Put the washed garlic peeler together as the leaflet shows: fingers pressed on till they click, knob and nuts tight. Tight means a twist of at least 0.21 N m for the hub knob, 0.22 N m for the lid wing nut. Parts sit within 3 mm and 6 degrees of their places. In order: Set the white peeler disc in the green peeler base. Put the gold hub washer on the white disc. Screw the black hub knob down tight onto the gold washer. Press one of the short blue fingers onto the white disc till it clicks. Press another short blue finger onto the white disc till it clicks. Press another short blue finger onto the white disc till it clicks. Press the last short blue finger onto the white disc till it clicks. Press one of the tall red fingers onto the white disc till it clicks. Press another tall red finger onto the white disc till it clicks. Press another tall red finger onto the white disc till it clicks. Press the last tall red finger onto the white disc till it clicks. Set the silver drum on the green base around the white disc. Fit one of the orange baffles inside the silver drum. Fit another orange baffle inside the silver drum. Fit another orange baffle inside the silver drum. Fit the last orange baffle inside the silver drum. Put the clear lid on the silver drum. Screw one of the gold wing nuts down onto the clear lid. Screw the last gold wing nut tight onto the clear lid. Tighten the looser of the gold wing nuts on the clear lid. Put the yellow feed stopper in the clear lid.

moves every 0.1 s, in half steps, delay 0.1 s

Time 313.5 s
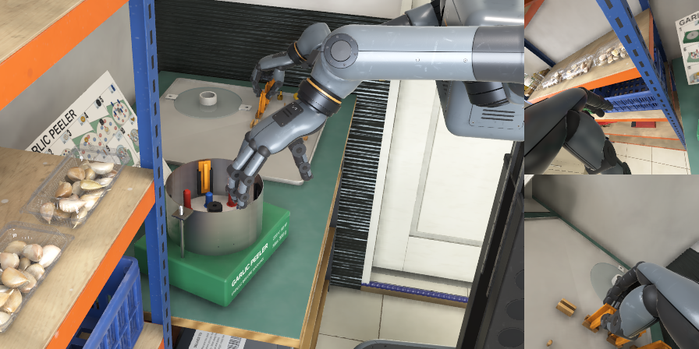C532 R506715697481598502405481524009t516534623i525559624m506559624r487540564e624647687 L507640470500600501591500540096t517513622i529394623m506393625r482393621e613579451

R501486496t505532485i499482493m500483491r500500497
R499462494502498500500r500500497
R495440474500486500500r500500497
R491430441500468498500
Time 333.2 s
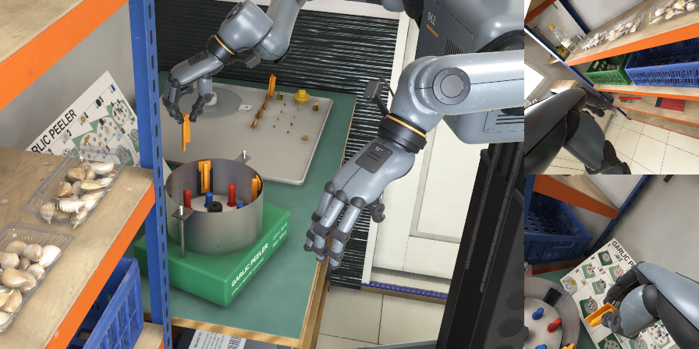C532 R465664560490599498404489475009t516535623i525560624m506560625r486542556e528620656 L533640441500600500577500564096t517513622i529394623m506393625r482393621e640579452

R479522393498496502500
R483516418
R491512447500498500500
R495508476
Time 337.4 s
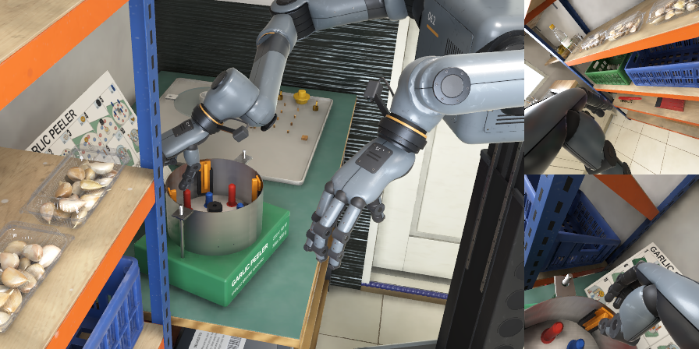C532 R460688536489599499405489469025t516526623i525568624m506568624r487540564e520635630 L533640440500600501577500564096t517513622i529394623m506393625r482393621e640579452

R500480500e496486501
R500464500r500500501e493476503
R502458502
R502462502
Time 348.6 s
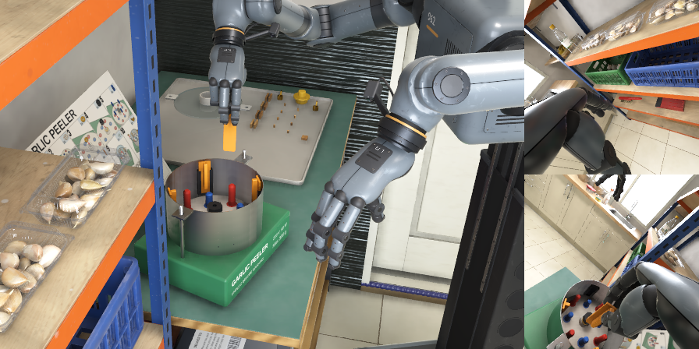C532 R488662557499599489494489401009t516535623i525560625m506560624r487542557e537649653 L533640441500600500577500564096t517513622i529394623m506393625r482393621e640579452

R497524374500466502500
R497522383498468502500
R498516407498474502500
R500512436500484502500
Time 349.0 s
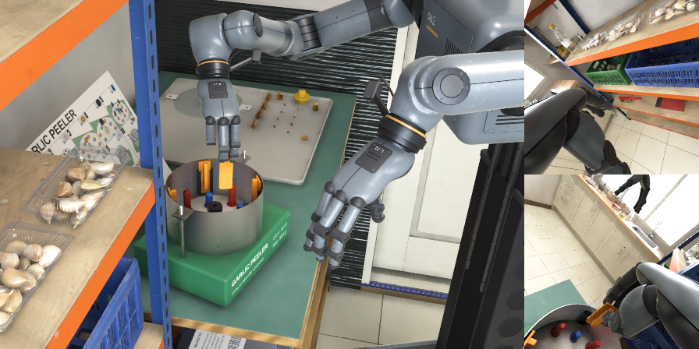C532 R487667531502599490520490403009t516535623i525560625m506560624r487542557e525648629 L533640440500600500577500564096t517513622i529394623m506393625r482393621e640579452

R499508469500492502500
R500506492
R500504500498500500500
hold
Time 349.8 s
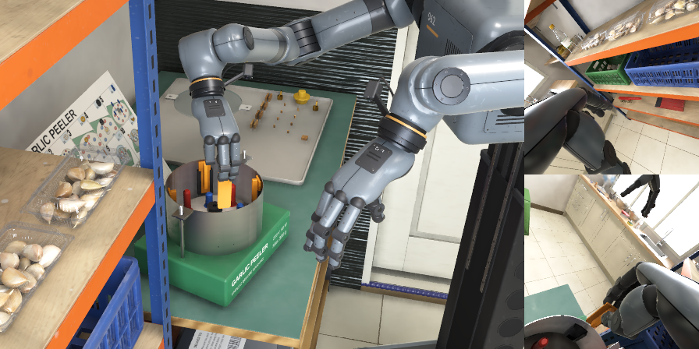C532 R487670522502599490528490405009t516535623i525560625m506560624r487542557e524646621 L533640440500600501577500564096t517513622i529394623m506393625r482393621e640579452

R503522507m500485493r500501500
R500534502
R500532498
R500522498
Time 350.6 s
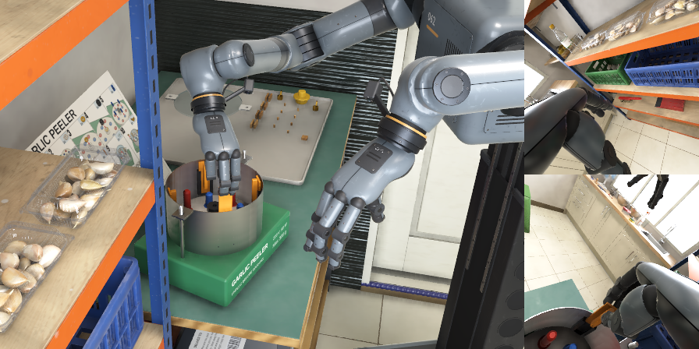C532 R487679523502600491527491404009t516535623i525560625m506561624r486543557e526650622 L533640440500600501577500564096t517513622i529394623m506393625r482393621e640579452

R500500500
hold
R500502500
R500518500
R500534500
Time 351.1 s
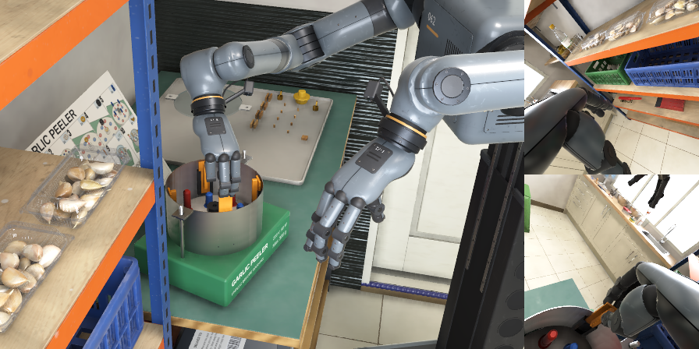C532 R487680523502600491527490404009t516535623i525560625m506561624r486543557e526650622 L533640440500600501577500564096t517513622i529394623m506393625r482393621e640579452

R500540500
R500536498
R502522500
R502508500
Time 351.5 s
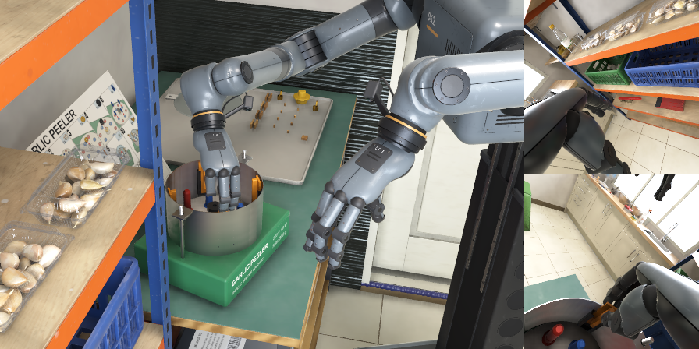C532 R487688523502600491527490404009t516535623i525560625m506561624r486543557e528653621 L533640440500600501577500564096t517513622i529394623m506393625r482393621e640579452

hold
hold
Rt504525489i499484494m500489495
Rt501509497i500494498m500496498
Rt500499500i500501500m500501500
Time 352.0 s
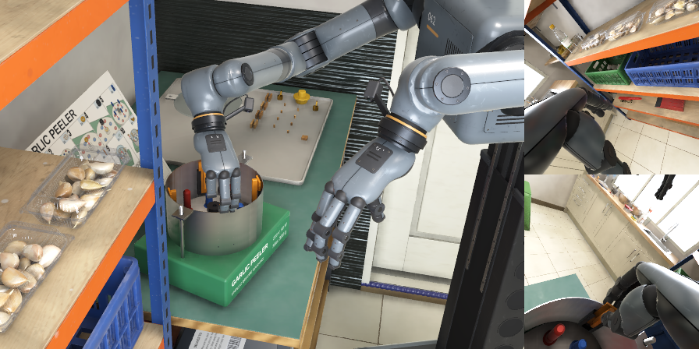C532 R488688523502600491527490404009t516535623i525560625m506560624r486543557e528653621 L533640440500600501577500564096t517513622i529394623m506393625r482393621e640579452

Rt500499500
Rt500499500i500502500m500502500
Rt500499500i500502500m500503500
Rt500495500i501506500m500506500r500499501
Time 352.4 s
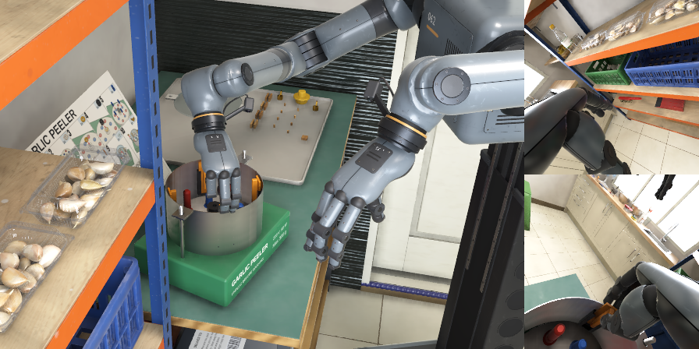C532 R488688523502600491527491404014t516532623i525562625m506563624r486543557e528653621 L533640440500600501577500564096t517513622i529394623m506393625r482393621e640579452

R500498500t501489500i501510500m500511500r500499505
Rt501485500i501514500m500514500r500497507
Rt500483500i501516500m500516500r500498507
Rt500484500i501515500m500515500r500499505
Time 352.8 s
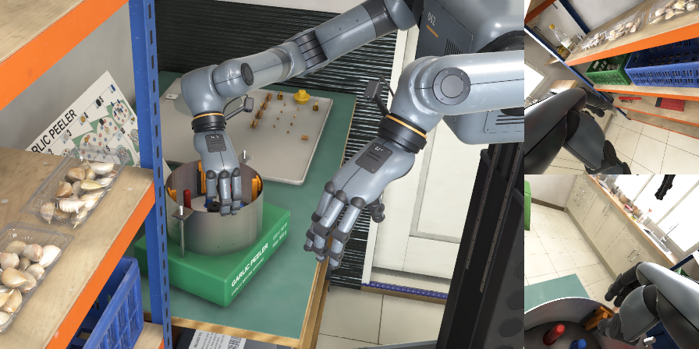C532 R487688523502600491527491404035t517522624i526572625m506574624r487541561e528653621 L533640440500600501577500564096t517513622i529394623m506393625r482393621e640579452

Rm500508500
hold
hold
hold
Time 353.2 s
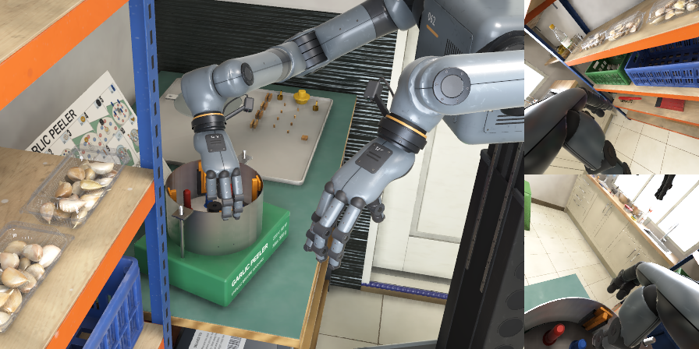C532 R487688523502600491527491404064t517506624i527587625m506587624r487540566e528653621 L533640440500600501577500564096t517513622i529394623m506393625r482393621e640579452

hold
R500494502
R498472508500502500500
R497454522500508500500
R494464562500524500500
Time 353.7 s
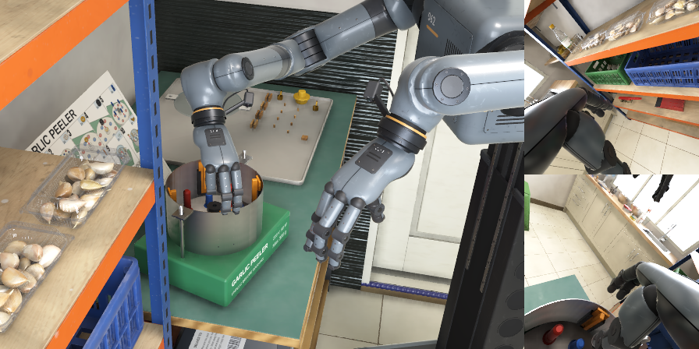C532 R487684524502600491526491404065t517506624i527587625m506587624r487540566e527652622 L533640440500600501577500564096t517513622i529394623m506393625r482393621e640579452

R489484604502540500500
R487494624500546498500
R486498628500546498500
R487500624502548498500
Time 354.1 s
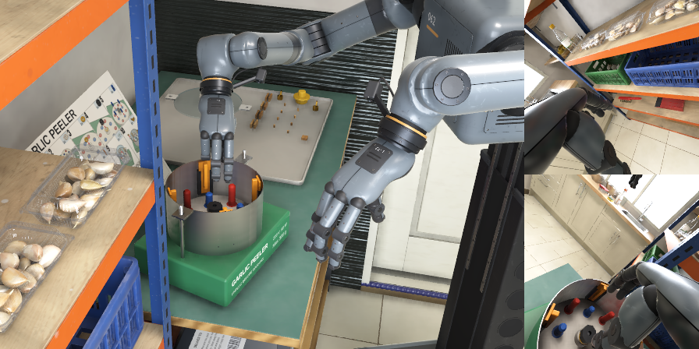C532 R484680550499600491492491401065t517506624i527587625m506587624r487540566e537655647 L533640441500600501577500564096t517513622i529394623m506393625r482393621e640579452

R487500622502548498500
R487500622502548498500
R487502622502546498500
R487508624502546498500
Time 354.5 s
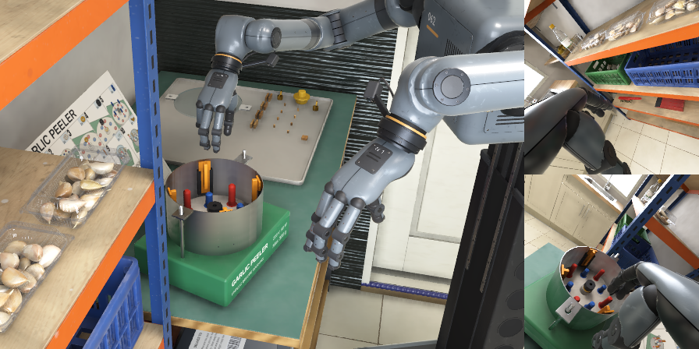C532 R482680574497600493461492408065t517506624i527587625m506587624r487540566e549654662 L533640440500600501577500564096t517513622i529394623m506393625r482393621e640579452

R485514624502548498500
R485520622502548498500
R486524620502546498500
R486526620502546498500e564496526
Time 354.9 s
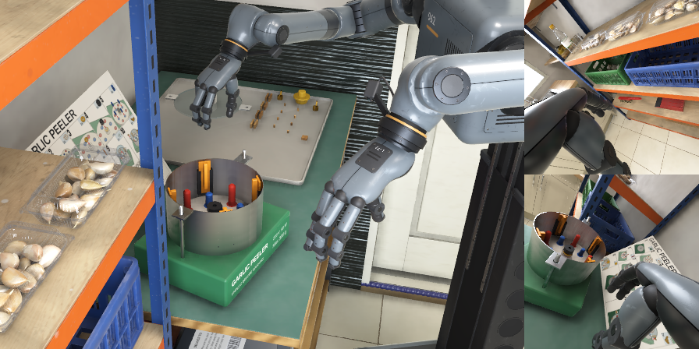C532 R478683602496600495430493428065t517506624i527587625m506587624r487540566e565651675 L533640441500600501577500564096t517513622i529394623m506393625r482393621e640579452

R485526622502546498500e558502517
R485528622503546497500
R483528621503548497500
R483530621502548498500
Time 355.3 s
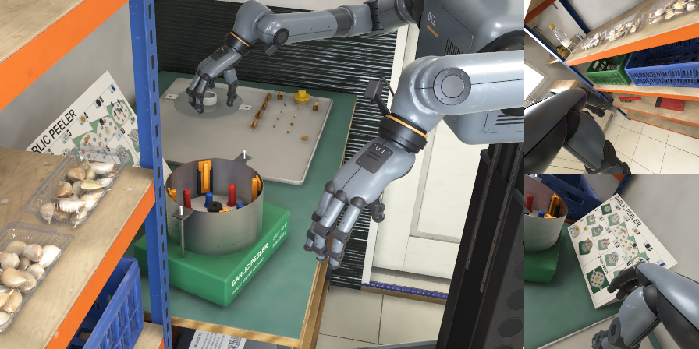C532 R475689632496600498408496461065t517506624i527587625m506587624r487540566e580651680 L533640441500600501577500564096t517513622i529394623m506393625r482393621e640579452

R485532622502546498500
R486534620500546498500
R486536620500548498500
R485536622502548498500
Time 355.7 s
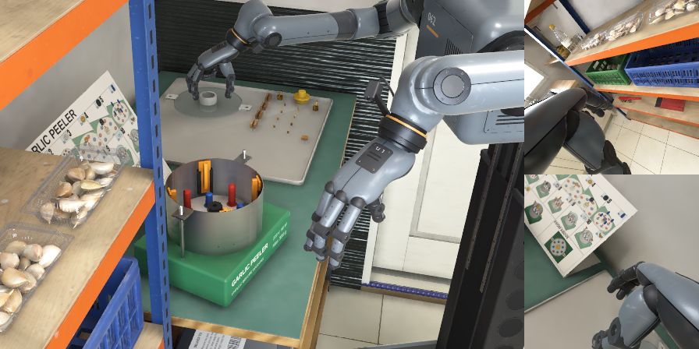C532 R472695655497600499400497491065t517506624i527587625m506587624r487540566e585652680 L533640440500600501577500564096t517513622i529394623m506393625r482393621e640579452

R484536619502546498500
R484538619500546498500
R484538619500546498500
R484538617500546498500
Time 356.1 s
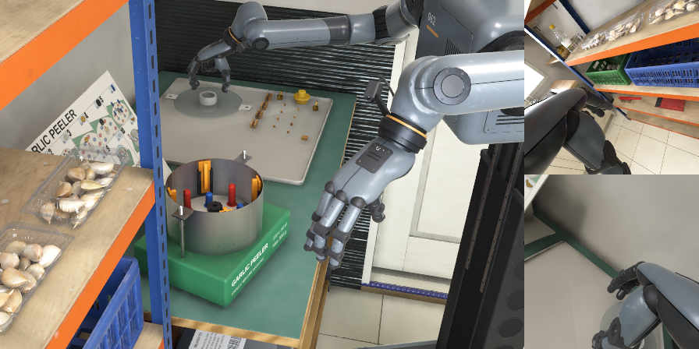C532 R469703682498600500404498527065t517506624i527587625m506587624r487540566e584656677 L533640440500600501577500564096t517513622i529394623m506393625r482393621e640579452

R484540617500546498500
R485540615500546498500
R486540608500542498500
R489540575500530500500
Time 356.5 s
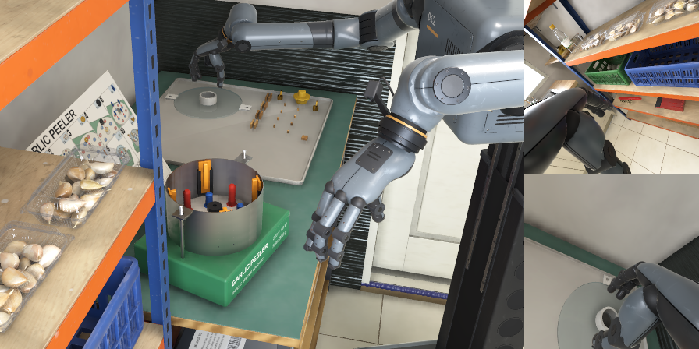C532 R466712711500600499420500561065t517506624i527587625m506587624r487540566e573658673 L533640441500600501577500564096t517513622i529394623m506393625r482393621e640579452

R493538539502516500500
R497526514502508500500
R500512500
R500506498
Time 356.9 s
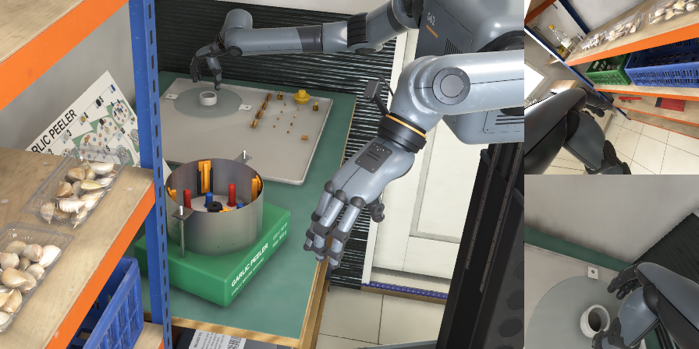C532 R465717716500600500426500567065t517506624i527587625m506587624r487540566e568659671 L533640441500600500577500564096t517513622i529394623m506393625r482393621e640579452

hold
hold
hold
R498524498
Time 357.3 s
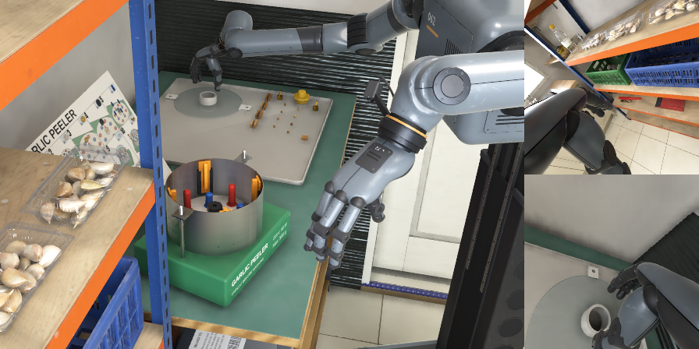C532 R465718716499600500426500567065t517506624i527587625m506587624r487540566e568659670 L533640441500600501577500564096t517513622i529394623m506393625r482393621e640579452

R498548500500500498500
R500554500
R500546500
R500528500
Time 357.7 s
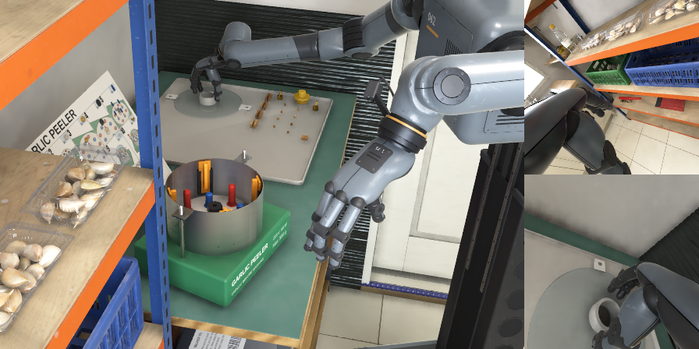C532 R465728716501600500426500567065t517506624i527587625m506587624r487540566e565662667 L533640441500600501577500564096t517513622i529394623m506393625r482393621e640579452

hold
hold
hold
Rt500504500i500499500m500497500
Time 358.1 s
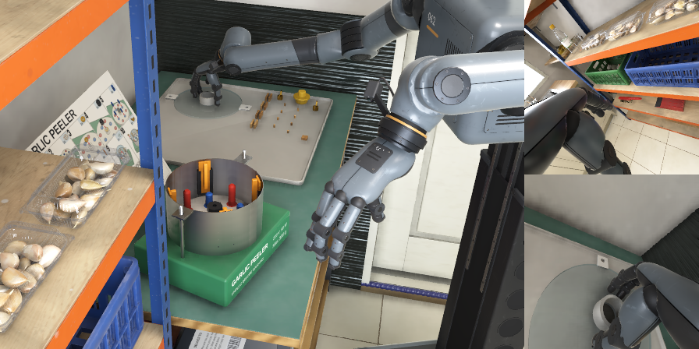C532 R465729716500600500426500567065t517506624i527587625m506587624r487540566e564662666 L533640440500600501577500564096t517513622i529394623m506393625r482393621e640579452

Rt500506500i500496500m500495500
Rm500495500
Rt500505500i500496500m500495500
Rt500504500i500496500m500495500
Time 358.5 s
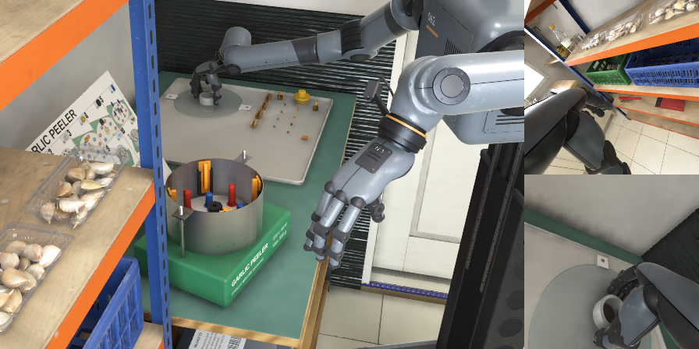C532 R465729716500600500426500567055t517511624i527584625m506582624r487540566e564662666 L533640441500600501577500564096t517513622i529394623m506393625r482393621e640579452

Rt500504500i500496500m500495500
Rt500504500i500495500m500495500
Rt500504500i500495500m500495500
Rt500499500i499494500m500501500
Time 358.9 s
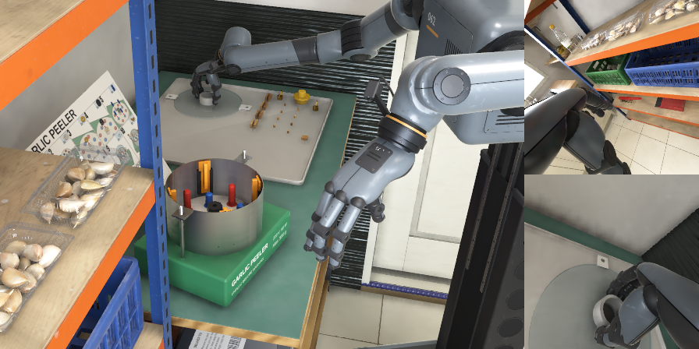C532 R465729716500600500426500567046t517515624i526578625m506577625r487540566e564662666 L533640440500600501577500564096t517513622i529394623m506393625r482393621e640579452

Ri499494500m500501500
Rt500501500i500499500m500499500
Rt501515498i500494498m500492498r500500499
Rt502529494i499487497m500486496r500500497
Rt503538489i499482495m500483494
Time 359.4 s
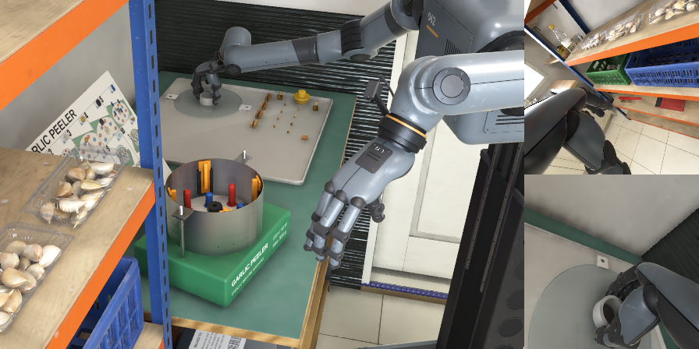C532 R465729716500600500426500567042t517516624i526574625m506575624r487540566e564662666 L533640441500600501577500564096t517513622i529394623m506393625r482393621e640579452

R500494500r500500497
R501472496500498500500i498481495m500481494r500500497e515490516
R502446484500496500500r500500497
R505436448500488500500t505536489r500500497
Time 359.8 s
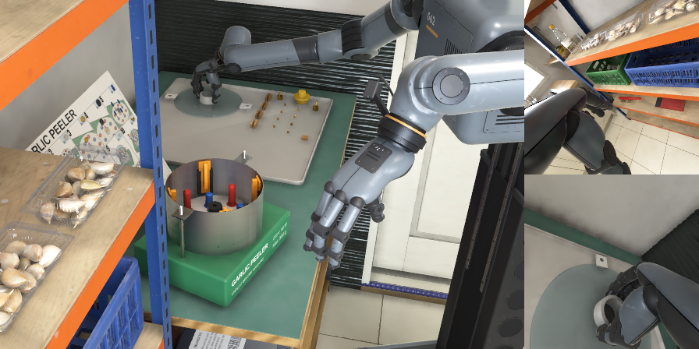C532 R465727716500600500425500567040t516517623i526573624m506575624r487540562e566661668 L533640441500600501577500564096t517513622i529394623m506393625r482393621e640579452

R509438412500480500500
R512442392500478500500r500501497
R511446388500476500500
R511450386498474500500
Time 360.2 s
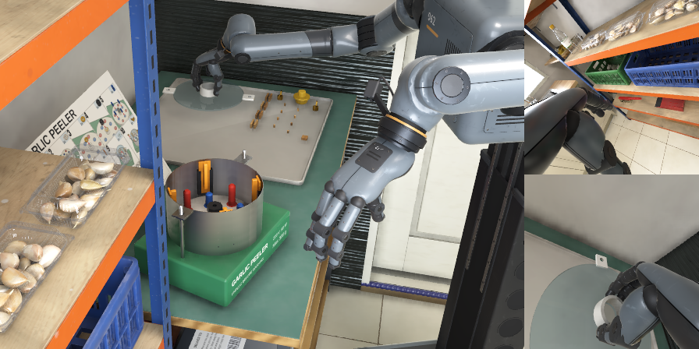C532 R467713696500600501417499555040t516517624i526573624m506575624r487541558e578661672 L533640441500600501577500564096t517513622i529394623m506393625r482393621e640579452

R511450386498474500500r500501499e523494509
R511450386498476500500e512492509
R511450384498476500500
R511452384498474500500
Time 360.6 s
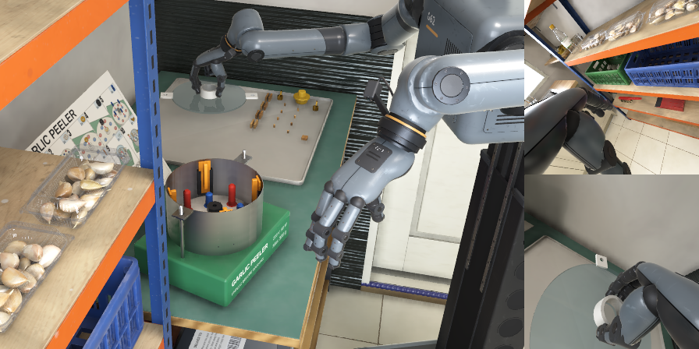C532 R469702671500600501408499539040t516517624i526573624m506575624r487542557e582660674 L533640441500600500577500564096t517513622i529394623m506393625r482393621e640579452

R509452383500474498500
R510454381500474498500
R509454383498474500500
R509456383498474500500
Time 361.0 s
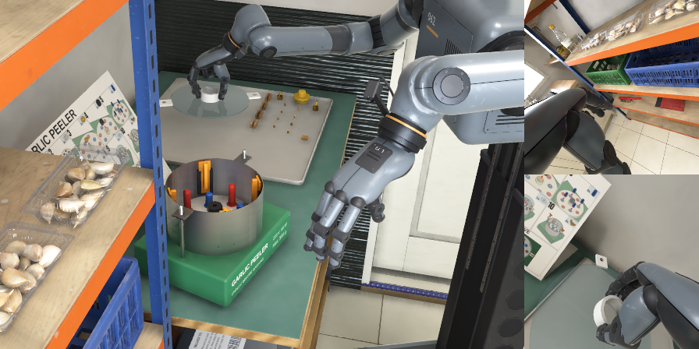C532 R471694649500600501403500522040t516517624i526573624m506575624r487542557e580660673 L533640441500600500577500564096t517513622i529394623m506393625r482393621e640579452

R510456381498474500500e459498489
R512458382498474500500e454498486
R512460382500474500500e449500481
R512462382500474500500t506537489r500501500
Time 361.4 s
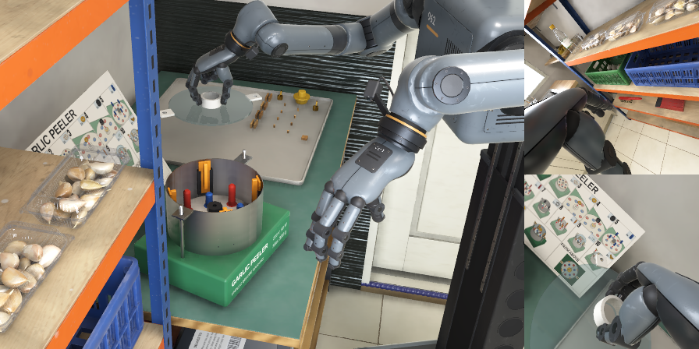C532 R474684620500600501400500500040t516517624i526573624m506575624r487542557e569661669 L533640441500600500577500564096t517513622i529394623m506393625r482393621e640579452

R512462382498474500500
R512464382498474500500
R510468381500474500500
R510480379500474500500
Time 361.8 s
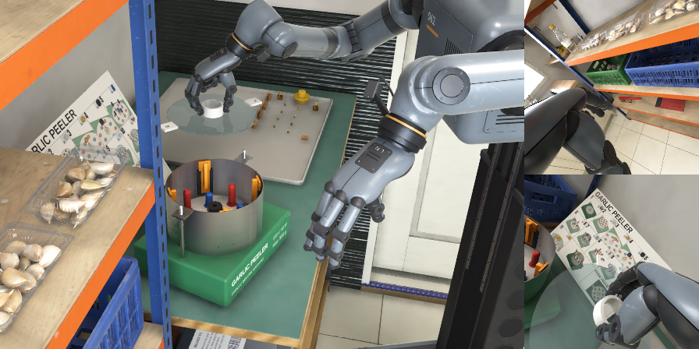C532 R476677597500600500401500483040t517517624i526573624m506575624r486543557e558661663 L533640441500600500577500564096t517513622i529394623m506393625r482393621e640579452

R513492378498474500500
R513498378498474500500
R513500378498474502500
R512502380498474502500
